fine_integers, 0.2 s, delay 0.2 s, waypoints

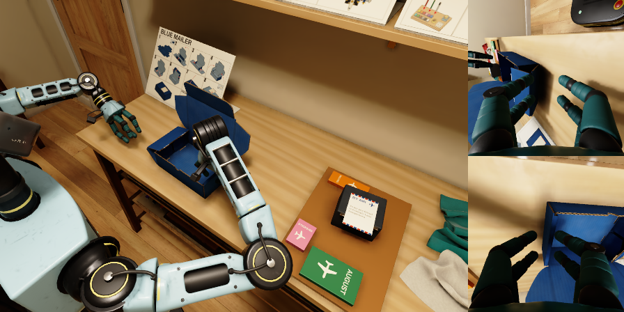R 465 -127 108, 22 16 -96, -10 98 14, 25, tips 19 -21 131, 19 21 131, -19 21 131, -19 -21 131. L 430 241 77, 3 -76 -65, -7 64 -76, 36, tips 18 26 131, 19 -26 131, -19 -26 131, -19 26 131. Base. Camera 67 -497 743, 55 42 -72, 62 -79 2
46462,-12652,10800,-1281,29012,2285,2532,1859,-2082,13108,1857,2070,13064,-1857,2099,13067,-1857,-2092,13107,43042,24132,7730,1144,-28442,13174,3593,1821,2605,13085,1857,-2608,13114,-1857,-2596,13126,-1857,2634,13063,0,0,0

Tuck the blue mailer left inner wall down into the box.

49583,-2879,5140,-248,30110,4765,2581,1859,-2143,13078,1857,2139,13052,-1857,2128,13074,-1857,-2126,13033,46276,18622,6617,162,-25773,17902,3498,1821,2606,13083,1857,-2573,13112,-1857,-2606,13125,-1857,2637,13060,13,5,11
